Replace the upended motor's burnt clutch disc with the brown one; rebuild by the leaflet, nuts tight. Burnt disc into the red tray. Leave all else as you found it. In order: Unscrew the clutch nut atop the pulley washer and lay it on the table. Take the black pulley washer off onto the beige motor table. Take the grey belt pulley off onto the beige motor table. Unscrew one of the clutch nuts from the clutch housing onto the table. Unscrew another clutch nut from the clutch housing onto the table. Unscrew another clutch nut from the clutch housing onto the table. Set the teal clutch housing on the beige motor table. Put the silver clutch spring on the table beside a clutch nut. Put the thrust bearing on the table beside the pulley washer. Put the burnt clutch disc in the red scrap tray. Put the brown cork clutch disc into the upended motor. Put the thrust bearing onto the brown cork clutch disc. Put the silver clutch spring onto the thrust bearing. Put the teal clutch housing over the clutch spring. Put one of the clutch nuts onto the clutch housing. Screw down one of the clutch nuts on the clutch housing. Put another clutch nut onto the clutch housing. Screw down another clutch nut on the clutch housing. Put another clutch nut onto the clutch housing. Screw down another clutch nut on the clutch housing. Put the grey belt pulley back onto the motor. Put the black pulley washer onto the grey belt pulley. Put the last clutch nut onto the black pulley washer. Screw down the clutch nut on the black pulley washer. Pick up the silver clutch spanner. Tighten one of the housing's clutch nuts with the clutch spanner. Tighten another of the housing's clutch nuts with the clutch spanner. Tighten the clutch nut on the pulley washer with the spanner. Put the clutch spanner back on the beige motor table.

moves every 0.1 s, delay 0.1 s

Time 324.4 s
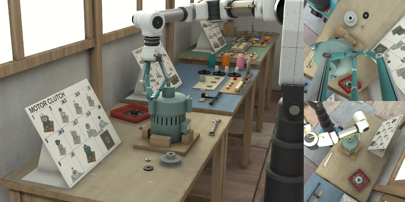C517 R500623652500600500404500528015t500486699i513506700m489507700e567544710

R501500498501563500500t500503499i493498498m507495497e501500501
R501500499501564500500t500507497i489494495m513491495
R501499499500564500500t500510496i484492494m516489494
R501499499500564500500m515490494
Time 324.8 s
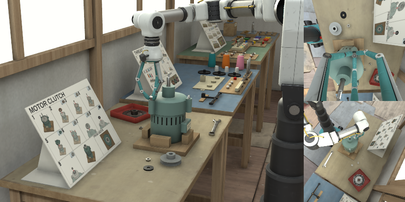C517 R500623652501600500450500587013t500487699i512506699m489507699e567545710

R501499499500563500500
R501499499501563500500
R501499499501563500500
R501499499500564500500
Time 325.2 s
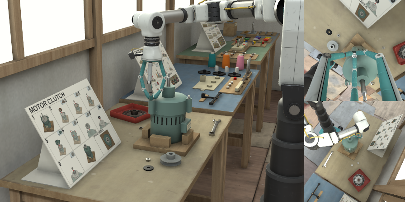C517 R500623652501600500525500597013t500487699i512505699m490506699e567546710

R500499499500564500500
R500499499500564500500
R500499499501564500500
R501499499501563500500e502501501
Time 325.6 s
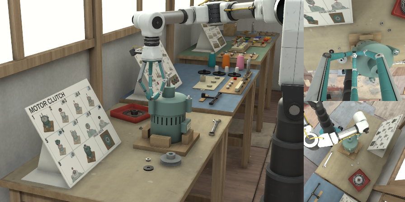C517 R500624652501600499586500550012t500487699i511505699m490506699e567548710

R501499499501563500500
R500499499500563500500
R500499499500564500500
R501499499500564500500
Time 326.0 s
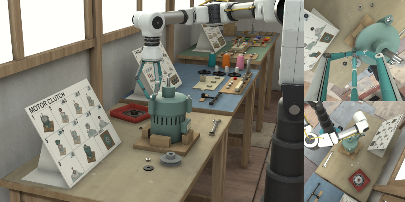C517 R499624652500600499597500476012t500487699i511505699m490507699e567549709

R501499499501564500500
R500499499501564500500
R500499499501564500500
R501499499500563500500
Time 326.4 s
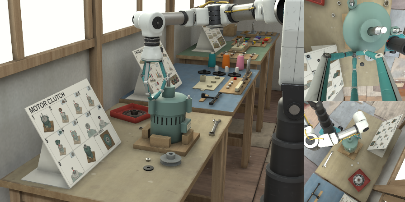C517 R499624652500600500551500414012t500487698i511505699m490507699e568551709

R501499499500563500500e502503501
R501499499500564500500
R500499499500560500500
R500499499500542500500
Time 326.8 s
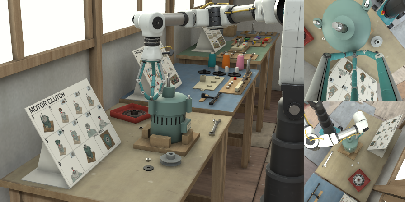C517 R499624652500600500476500403012t500487698i511505699m490507699e568552709

R500499499500521500500
hold
hold
hold
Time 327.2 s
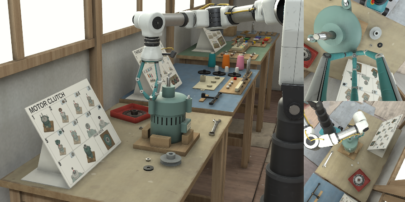C517 R499624652500600500451500413012t500487699i512505699m490506699e568553709

R501499499501498500500t500507498i488496496m511493496
R501499499501494500500t500502499i496499499m504498499
R501499499500485500500t500499500i501500500m499500500
R501499499500474500500t500499500i501500500m499501500
R501499499500460500500t500498500i502500500m499501500
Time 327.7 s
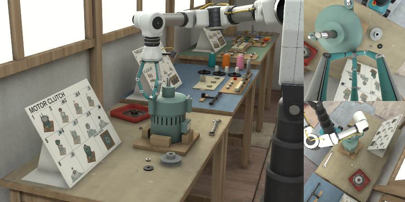C517 R499624652500600500457500410014t500486699i512506700m489507700e568553709

R501499498500448500500t500497500i502501500m499501500
R500499498500440500500t500496500i504502500m497502500
R500499499500437500500t500498500i503501500
R501499499500436500500i502501500m497502500
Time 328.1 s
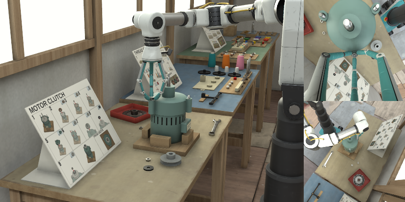C517 R499624652500600500513500401021t500483699i515507700m486508700e568552709

R501499499500436500500t500499501i501501500e501494502
R501499499500437500500
R501499499500437501500t500499501i500501500
R501499498500437501500t500499500m499500500
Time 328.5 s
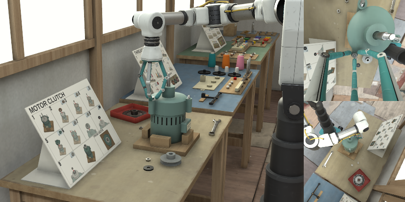C517 R499624652500600500573500432025t500482699i517509700m484510700e567550709

R501499498500436500500i500501500
R501499499500436500500
R500499499500436500500
R501499499500437500500
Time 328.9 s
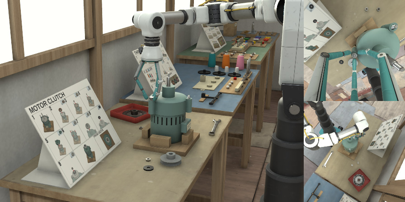C517 R499624652500600500599500513027t500480700i517510700m483510700e567549709

R501499499500437500500e500494501
R500499498500437500500
R500499499500436500500
R501499498500436500500
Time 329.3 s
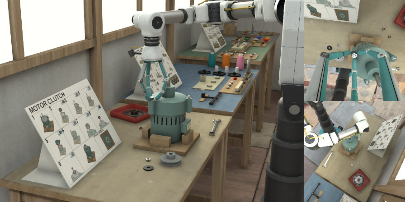C517 R499623652501600500562500579027t500480699i518510700m483510700e567547709

R501499499500436500500
R501499498500436500500
R501499499500437500500
R501499499500437500500
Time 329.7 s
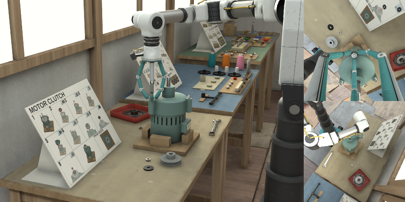C517 R499623652501600500488500599027t500480699i518510700m483510700e567546709

R501499499500437500500
R501499499500436500500
R500499498500436500500
R500500499500436500500e500494501
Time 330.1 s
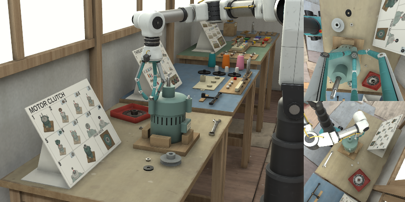C517 R499623652500600500422500562027t500480699i518510700m483510700e567545709

R501500499500440500500
R501499499500458500500
hold
hold
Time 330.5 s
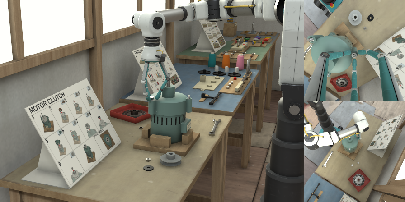C517 R499624652500600500400500496027t500480699i518510700m483510700e567543710

R501500499500499500500
hold
hold
R500499498500502500500t500503500i497498500m504498500
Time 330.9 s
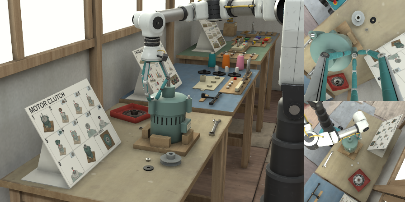C517 R499624652500600500400500491027t500480699i518510700m483510700e567543710

R500499498500506500500t500505500i495497500m506497500
R500499498500515500500t500505500i495497500
R501499499500526500500t500505500i495497500m505497500
R501499499500541500500t500501500i495497500m505496500
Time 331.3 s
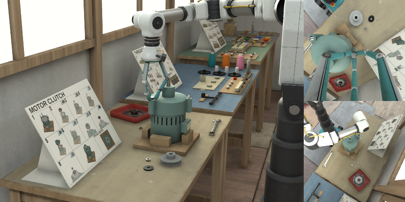C517 R499624652500600500400500502017t500485700i513507700m488507700e567543710

R501499499500553500500t500501500i498499499m502498499
R501499499500560500500t500506498i492496497m507495497
R501499499500562500500t500510496i487494494m512492494
R501499498500563500500t500512495i484492493m515490493
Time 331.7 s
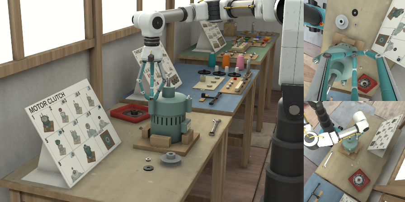C517 R499624652500600500421500561014t500486700i512506700m489507700e567544710

R500499498500564500500t500511496i485492494
R500499498500564500500
R500498499501564500500
R500498499501564500500e501500501
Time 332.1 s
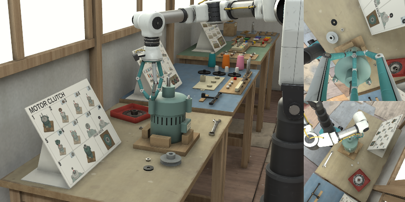C517 R499624652500600500487500599013t500487699i511506699m490507700e567546710

R500498499500564500500
R500498499500563500500
R501498499500563500500
R500498498500564500500
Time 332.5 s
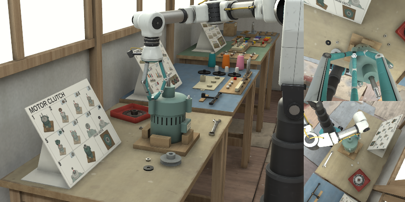C517 R499624652501600500560500580013t500487699i510506699m489506700e567547710

R500498498500564500500
R500498499501564500500
R500498499501564500500
R500498499501564500500
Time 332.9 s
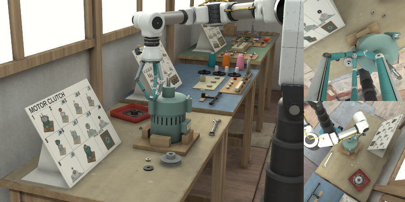C517 R499624652501600499599499514013t500487699i511506699m489507700e567548709

R501498499500563501500e502502501
R501498499500563500500
R500498499500564500500
R500498499500564500500
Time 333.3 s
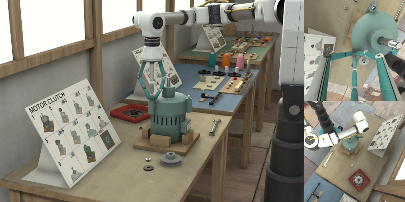C517 R499624652500600499580500440013t500487699i511507700m490507700e568549710

R500498499501564500500
R500498499501564500500
R500498499500564500500
R501498499500564500500
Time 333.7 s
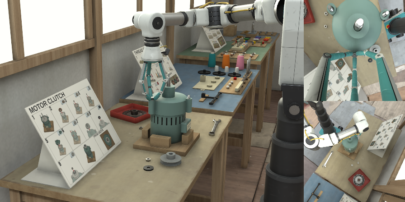C517 R499624652500600500524500403013t500487699i511506700m490507700e568551709

R501498499500560500500e502502501
R501498499500542500500
hold
hold
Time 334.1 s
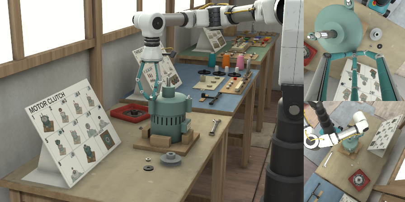C517 R499624652500600500455500411013t500487699i511506700m490507700e568553709

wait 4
R501497499t500509498
hold
hold
hold
R501497499501498500500t500507497i489493495m511493495
R501497499501495500500t500502499i496498498m504497498
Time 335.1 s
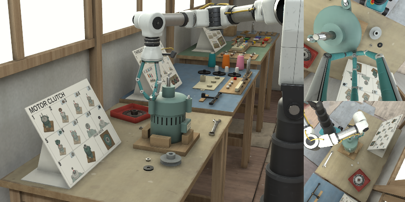C517 R499624652500600500450500413013t500487699i511506700m490507700e568553709

R501497499500486500500t500499500i501500500m499500500
R501497499500475500500t500499500i501500500m499501500
R501498499500459500500t500498500i501501500m499501500
R500500499500447500500t500497500i502501500m498501500
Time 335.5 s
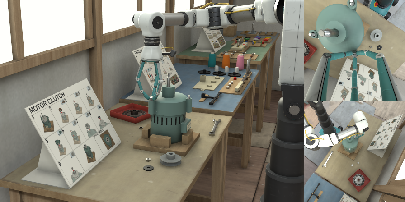C517 R499623652500600500460500408015t500486699i513507700m489508700e568552709

R500500498500440500500t500494500i505503500m495503500
R501500499500437500500t500496500
R501499499500436500500m497501499
R501499499500436500500i500500499
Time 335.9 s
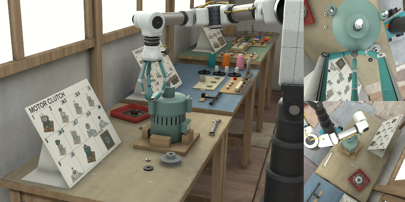C517 R499623652500600500532500405026t500481699i517510700m484510700e568551709

R501499499500437501500
R501499498500437501500
R501499498500437501500e500493501
R500499498500436500500
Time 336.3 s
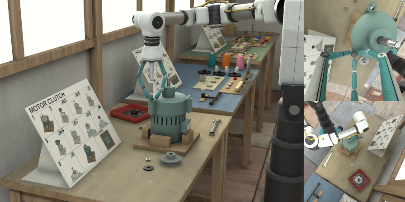C517 R499623652500600499589500455027t500480699i517510699m483510699e568550710

R500499499500436500500
R501500499500436500500
R501499499500437500500
R501499499500437500500
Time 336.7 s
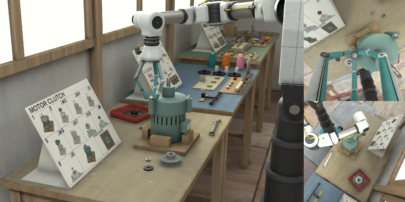C517 R499623652500600499595500531027t500480699i517510699m483510699e567548709

R501499498500437501500
R501499498500436501500
R501499499500436500500
R500499499500436500500
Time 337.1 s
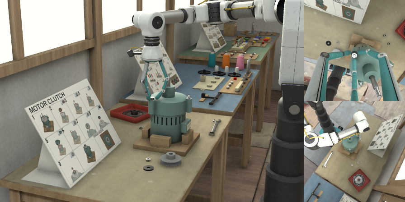C517 R499623652500600500546500589027t500480699i517510699m483510699e567547710

R500499499500437500500
R501499499500437500500e500494501
R501499499500436500500
R501499499500436500500
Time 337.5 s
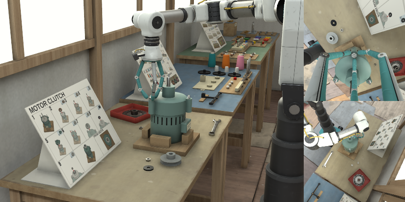C517 R499623652500600500479500598027t500480699i517510699m483510699e567545710

R501499498500436500500
R501500499500437500500
R501499499500437500500
R500499499500440500500
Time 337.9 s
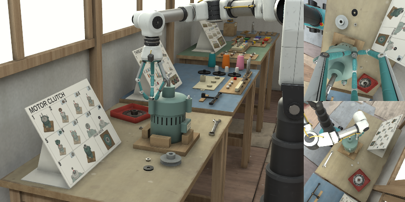C517 R499623652500600500411500546027t500480699i517510699m483510699e567544710

R500499499500458500500
R501499498500479500500
R501499498
hold
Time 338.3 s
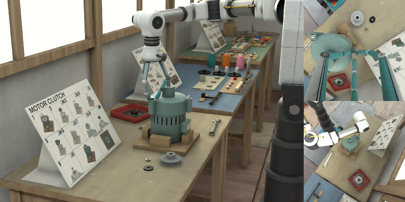C517 R499623652500600500400500492027t500480699i517510699m483510699e567544710

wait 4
R500500499
hold
hold
hold
R501499498500502500500t500502500i499499500m501499500
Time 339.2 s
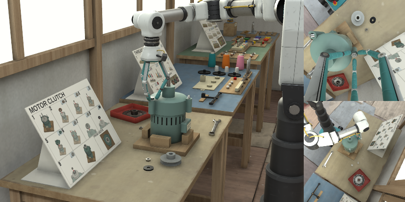C517 R499624652500600500400500492027t500480699i517510699m483510699e567544710

R501499498500505500500t500504500i497498500m503498500
R501499498500514500500t500504500
R501499499500525500500t500504500i497498500m503498500
R501499499501541500500t500504500i497498500m503498500
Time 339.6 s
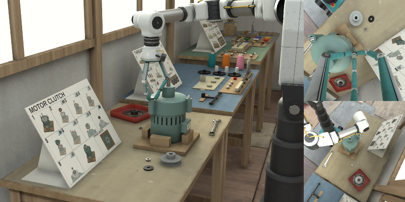C517 R499624652500600500400500502020t500484699i514508699m486508699e567544710

R501500499501553500500t500499500i497498500m503498500
R501500498500560500500t500499500i500501501m503498501e501500501
R501500498500563501500t500504499i497499499m503498499
R501499499500563500500t500509498i492496497m508495497
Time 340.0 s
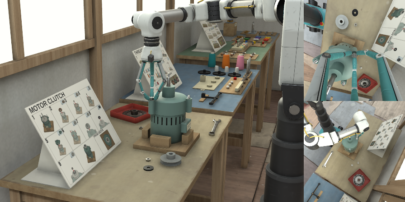C517 R499624652501600500421500561018t500484700i513508700m487508700e566545709

R501499498500564500500t500512496i487492495m513492494
R500499499500564500500i487493495
R500499499501564500500t500508497i489495496m510492496
R500498499501563500500t500509497i487495495m511491495
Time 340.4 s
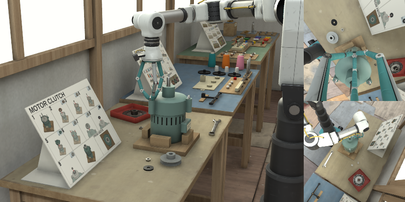C517 R500624652501600500487500599012t500488699i512506699m490507699e567545710

R501498499500563500500m511492495
R501498499500564500500
R501498499500564500500
R501498499501564500500
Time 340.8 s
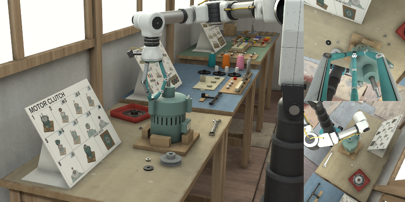C517 R499624652501600499561500579012t500488699i511506699m489507699e567547710

R501498499501563500500
R501498498501563500500e502501501
R501498498500564500500
R501498498500564500500
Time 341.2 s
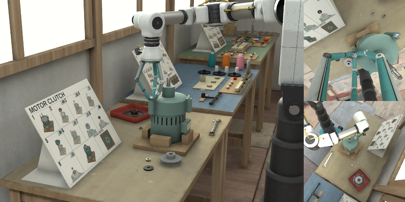C517 R499624652500600500599500514012t500488699i511506699m489507699e567548709

R501498499500564500500
R502498498500563500500
R502498498501563500500
R501498498501564500500
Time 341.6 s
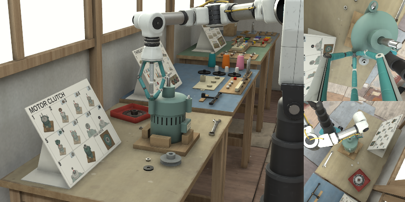C517 R499624652500600499580500440012t500488699i511506699m489507699e568550709

R501498498500564500500
R501498498500564500500e502503501
R501498498500563500500
R501498498500563500500
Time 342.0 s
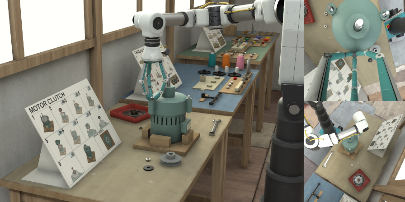C517 R499624652500600500514500401012t500488699i511506699m489507699e568552709

R501498498500560500500
R501498498500542500500i487496495
R501498498500522500500
hold
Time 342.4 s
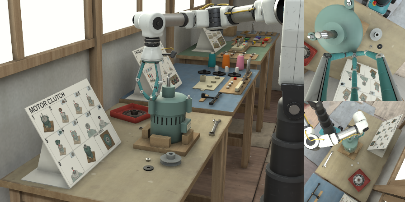C517 R500624652500600500453500412012t500488699i511507699m489507699e568553709

hold
hold
R501498498500497500500t500507498i491496497m509494497
R501498498500494500500t500502499i497499499m503498499
